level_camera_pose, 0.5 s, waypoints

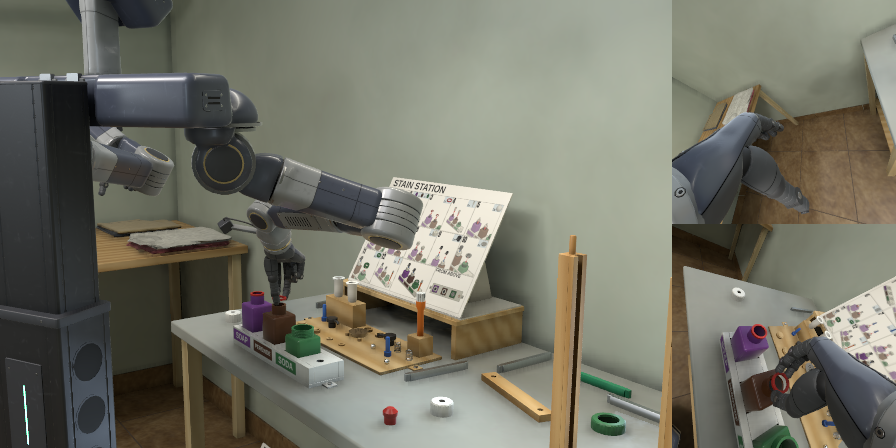R -126 424 1560, 0 100 1, 19 -1 98, 24, tips 15 27 124, 24 65 125, 6 67 125, -10 43 56, -22 42 51. L -578 235 1944, 0 100 0, -45 0 -89, 96, tips 15 12 123, 21 -106 124, 4 -106 125, -13 -107 122, -28 -104 102. Base. Camera 564, 0 17 99, 100 0 0
R468606640500600501519499598024t500500500i500500500m500500500r500500500l500500500 L356559736500600500455500411096t500500500i500500500m500500500r500500500l500500500 B500500500

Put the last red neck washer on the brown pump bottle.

R468608640501600501519499598009t501512497i499494499m500495498l501500500
